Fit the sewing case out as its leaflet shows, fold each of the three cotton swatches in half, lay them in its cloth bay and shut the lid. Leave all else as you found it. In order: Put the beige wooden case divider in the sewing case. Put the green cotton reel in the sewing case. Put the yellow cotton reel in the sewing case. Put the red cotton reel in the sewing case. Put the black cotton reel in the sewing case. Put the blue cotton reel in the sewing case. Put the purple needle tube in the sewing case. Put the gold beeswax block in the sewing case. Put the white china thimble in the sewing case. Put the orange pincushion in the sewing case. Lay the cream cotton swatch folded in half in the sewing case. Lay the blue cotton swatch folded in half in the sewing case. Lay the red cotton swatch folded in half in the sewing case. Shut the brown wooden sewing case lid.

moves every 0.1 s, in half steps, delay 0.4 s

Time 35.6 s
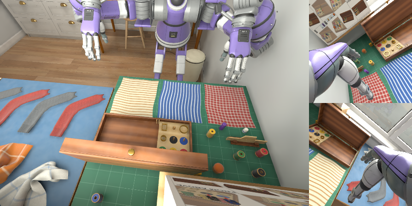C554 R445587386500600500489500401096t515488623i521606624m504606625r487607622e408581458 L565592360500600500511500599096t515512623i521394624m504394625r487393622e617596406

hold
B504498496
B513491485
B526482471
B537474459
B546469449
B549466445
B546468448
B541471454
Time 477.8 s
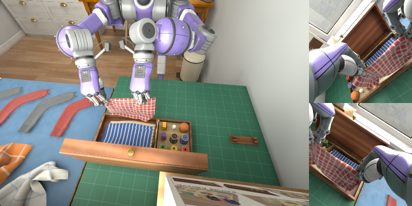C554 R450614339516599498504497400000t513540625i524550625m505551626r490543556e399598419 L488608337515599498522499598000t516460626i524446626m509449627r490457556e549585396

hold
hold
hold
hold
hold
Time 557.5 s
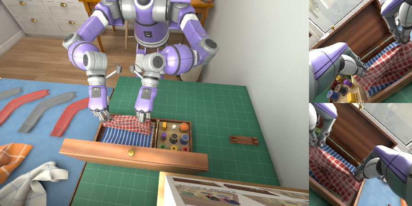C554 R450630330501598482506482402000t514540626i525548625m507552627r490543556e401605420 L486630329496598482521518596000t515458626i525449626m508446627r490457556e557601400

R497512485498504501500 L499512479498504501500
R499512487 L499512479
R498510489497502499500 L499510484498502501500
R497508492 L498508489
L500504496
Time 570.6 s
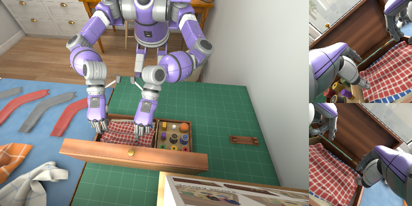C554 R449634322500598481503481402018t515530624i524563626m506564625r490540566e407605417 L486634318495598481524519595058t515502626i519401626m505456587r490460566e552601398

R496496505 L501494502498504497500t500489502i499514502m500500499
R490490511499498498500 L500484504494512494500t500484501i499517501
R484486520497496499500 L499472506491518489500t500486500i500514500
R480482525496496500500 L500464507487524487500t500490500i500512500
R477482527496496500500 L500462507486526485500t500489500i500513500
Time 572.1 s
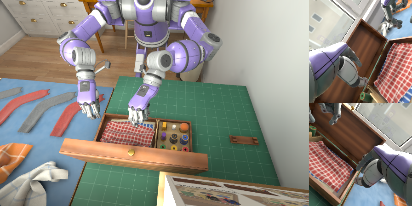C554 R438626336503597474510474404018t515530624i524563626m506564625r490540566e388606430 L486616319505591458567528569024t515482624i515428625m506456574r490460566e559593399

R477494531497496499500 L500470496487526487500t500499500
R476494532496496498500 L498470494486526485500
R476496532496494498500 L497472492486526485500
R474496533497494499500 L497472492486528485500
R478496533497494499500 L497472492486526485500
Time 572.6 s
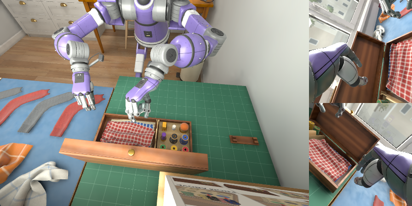C554 R432624344504595471515470406018t515530624i524563626m506564625r490540566e379605439 L486608318505584446585525546019t515478625i515430625m506457574r490460566e561588400

R477496534497494499500 L498472489486526485500
R476496532496494498500 L497474488486528485500
R474498533496496498500 L497474488486528485500
R476498532497496499500 L497476488486528485500
R477500531497496499500 L497478488489524486500
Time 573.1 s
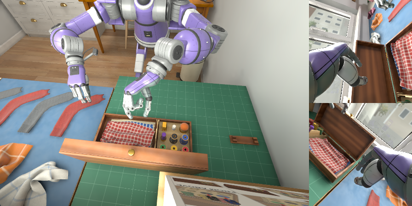C554 R426623353507594468520467408018t515530624i524563626m506564625r490540566e372604450 L485600316502575434596517522019t515477624i515429625m506457575r490460566e560585399

R480500527497496499500 L497482485489522486500
R484500523497496499500 L497486488491518489500
R489500516 L499488491493514493500
R495500510 L500494496495508496500
hold
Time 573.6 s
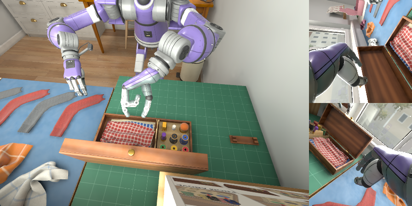C554 R419623361509593465523464410018t515530624i524563626m506564625r490540566e366602461 L484593312494568427600505497019t515477624i515429625m506457575r490460566e555583398

L500500500
hold
hold
B507501500
B521504500
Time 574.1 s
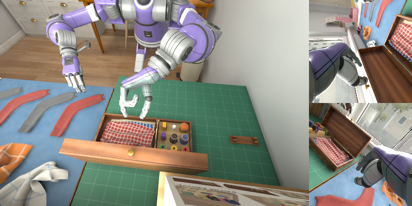C554 R417623364510593464524463410018t515530624i524563626m506564625r490540566e365601464 L483591310491564424599500488019t515477624i515429625m506457575r490460566e553582397

B534506500
B540507500
B534505499
B518503499
hold
hold
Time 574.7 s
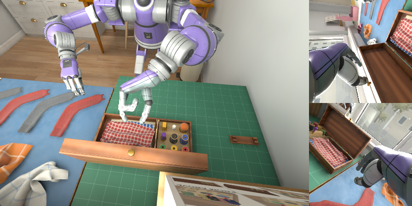C554 R418623354510593464524463410018t515530624i524563626m506564625r490540566e366601452 L484591301491564424599500488019t515477624i515429625m506457575r490460566e554582385

R499498503
hold
hold
hold
L500504496t500499500
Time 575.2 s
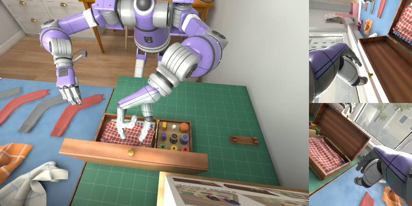C554 R418622348510593464524463410018t515530624i524563626m506564625r490540566e366601448 L484591294491564424599500488019t515477624i515429625m506457575r490460566e554582381

L499512487
L497518481t500493499i500505499m500500498r500500499
L496520476t500498500i500503500m500500499r500500501
L497522473t500495499i500504500r500500499
L496522476t500501501i500498501m500500501r500500501
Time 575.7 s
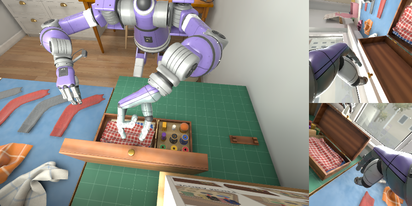C554 R418623348510593464524463410018t515530624i524563626m506564625r490540566e366601448 L484592293491564424599500488019t515477624i515429625m506457575r490460566e553582381

L497518481t500498500i500501500
L499510487t501493499i501507499m500500498r500500498
Lt500502500i499500500m500500501r499500500
Lm500500501r500500501
Li499496501r500500501
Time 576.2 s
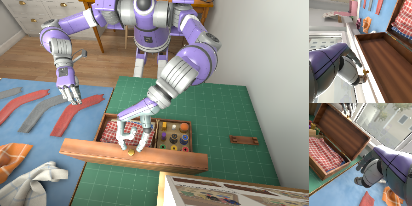C554 R418623348509593464524463410018t515530624i524563626m506564625r490540566e366601448 L483597287491564424599500488014t515473624i515432625m506457574r490460566e546584379

hold
Lt500497500i500502500
L499502498t500495500i500505500
Lt500495500i500505500
Lt500496500i501505500
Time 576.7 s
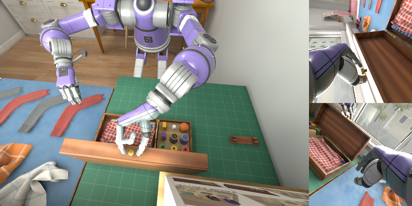C554 R418623348510593464524463410018t515530624i524563626m506564625r490540566e366601448 L483598286491564424599500488016t515475624i515432625m506457574r490460566e545584379

Lt500496500i501506500
Li501505500
Lt500501500i500505500
Lt500495498i500506498m500500499
Lt501488496i502512495m500500497r500500497
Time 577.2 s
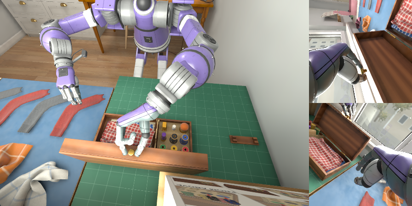C554 R418623348510593464524463410018t515530624i524563626m506564625r490540566e366601448 L483598286491564424599500488007t515469624i516438626m506457574r490460566e545584379

Lt502481494i503516493
L502500499t502483495m500500497r500500497
Lm500500497r500500497
Lm500500497
L501500502m500500497r500500497
L502500506
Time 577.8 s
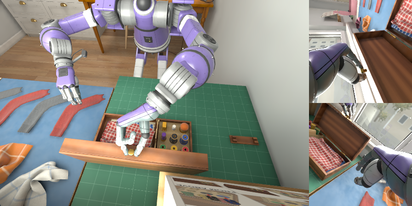C554 R418623348510593464524463410018t515530624i524563626m506564625r490540566e366601448 L483598286491564424599500488004t515467624i516441625m507457572r490460563e545584379

L502498511m500500497r500499497
L503496519497500499500
L503496527496500500500
L505496533496500500500m500500497r500499498
L504498540496500500500
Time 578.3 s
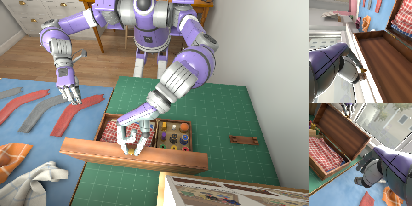C554 R418623348510593464524463410018t515530624i524563626m506564625r490540566e366601448 L483598287491564424599500488004t515467624i516440625m507456567r490459559e546584379

L506498546496500500500
L505500549494500502500m500499499r500499499e553502516
L507504551494500502500
L506506553494500502500
L506510553493500500500
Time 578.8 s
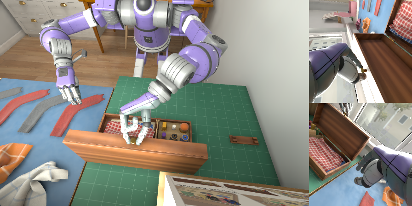C554 R418623348510593464524463410018t515530624i524563626m506564625r490540566e366601448 L484597296491561421599500489004t515467624i516440625m507456564r490458556e558587382

L506514553493502500500
L505516552496502500500
L505518549496500500500
L504520547494500502500
L505522544494500502500
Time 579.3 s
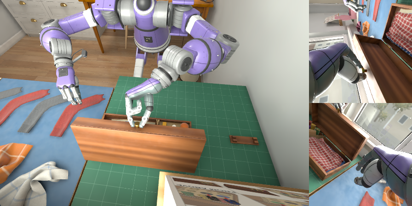C554 R418623348510593464524463410018t515530624i524563626m506564625r490540566e366600448 L486599309491555417599500489004t515467624i516441625m507455563r490457556e571589387

L504522540496500500500
L502522537496500500500
L502520529496500500500e519508514
L501518523
L501510513497500499500
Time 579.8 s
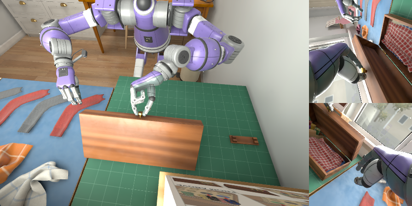C554 R418623348510593464524463410018t515530624i524563626m506564625r490540566e366600448 L487604321490550414599500489004t515467624i516441625m507455563r490457556e579594392

hold
L499500498
hold
hold
Li501508497
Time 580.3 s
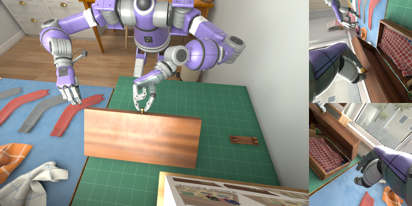C554 R418623348510593464524463410018t515530624i524563626m506564625r490540566e366600448 L488607327490547412599500489000t516460622i517449622m507455563r490457556e582596395

Lt499502502i499495503m499501511r500503511
hold
Lt499501502i499497503
Lt500498501i500501501
Rt500496500i500505500m500504500 L499500503t500507500i499494500
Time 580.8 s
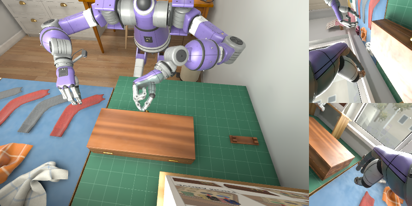C554 R418623348510593464524463410018t515530624i524563626m506564625r490540566e366600448 L487607326490548413599500489000t516460622i517448623m507456565r490458557e582596395

R500498504t500490500i500510500m500510500 L504498509t500513500i499488499
R501494509t500485500i500515500m500515500 L508496516t500518500i499482500
R503492512t500483500i500517500m500517500 L511492521t500519500i499481500
R504492514t500483500i500517500m500517500 L511492524t500519500i500482500
R504492514m500511500 L512492526t500518500i500483500
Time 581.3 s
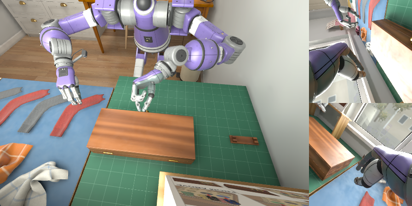C554 R418623348510593464524463410026t515526624i524567626m506568625r490540566e366600448 L488607327490548413599500489003t515466624i516440625m506456574r490460566e582596395

R503490515 L513492527
R504490517 L513490527
R503490515 L513492527i500498500
R504490514 L513492527
R504490514 L512492526
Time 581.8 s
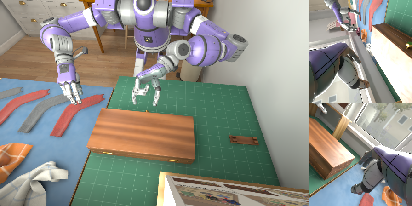C554 R419620352510593464524463410069t515505624i524589626m506589625r490540566e365599451 L491605334490547413599500489044t515493625i515413626m506456574r490460566e586595398

R504492514 L510490527
R503492515 L511490528
R503490515 L513492527
R504490514 L512492526
R503492512 L511492524
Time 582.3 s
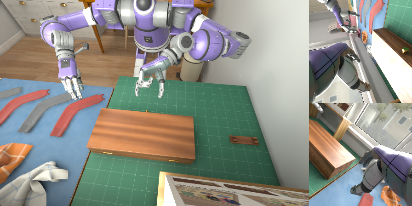C554 R420618355510593464524463410070t515504624i524589626m506589625r490540566e364597453 L494603341490548413599500489047t515496624i515411626m506456574r490460566e591594402

R502494511 L509494521
R501494509 L507494515
R502496506 L505496508
L503498505
hold
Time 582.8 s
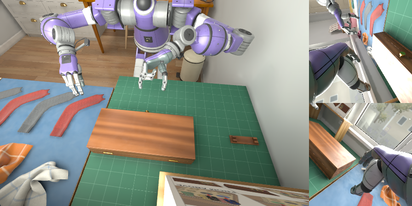C554 R420616359509593464524463410070t515504624i524589626m506589625r490540566e363596455 L497601347490547413599500489047t515496624i515411626m506456574r490460566e594592406

hold
hold
hold
hold
hold
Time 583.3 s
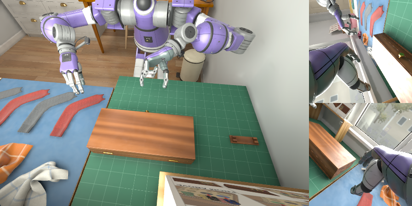C554 R420615360510593464524463410070t515504624i524589626m506589625r490540566e363595456 L497600349490548413599500489047t515496624i515411626m506456574r490460566e595592407

hold
hold
hold
hold
hold
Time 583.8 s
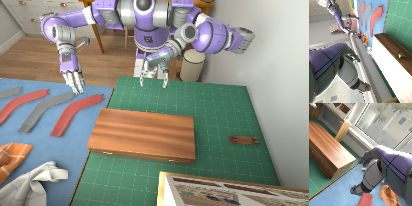C554 R420615360510593464524463410070t515504624i524589626m506589625r490540566e363595456 L497600349490548413599500489047t515496624i515411626m506456574r490460566e595592407

done
